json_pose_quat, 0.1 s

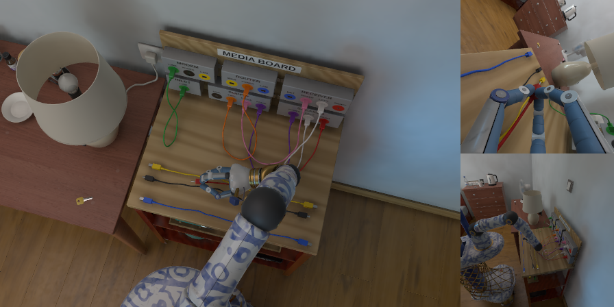R 484 24 854, -7 94 -34, 86 23 46, 5, tips 0 -13 146, 4 2 142, -11 9 146. Base. Camera 92 -105 2248, 33 4 -94, 12 -99 0
{"arm": {"position": [0.484, 0.024, 0.854], "rotation": [0.312, -0.388, -0.720, -0.484], "gripper": 0.005, "thumb": [0.000, -0.013, 0.146], "index": [0.004, 0.002, 0.142], "middle": [-0.011, 0.009, 0.146]}, "base": [0.000, 0.000, 0.000]}

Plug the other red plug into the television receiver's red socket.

{"arm": {"position": [0.497, -0.015, 0.892], "rotation": [0.263, -0.472, -0.662, -0.519], "gripper": 0.000, "thumb": [0.000, -0.001, 0.140], "index": [-0.003, -0.002, 0.137], "middle": [0.004, -0.002, 0.137]}}
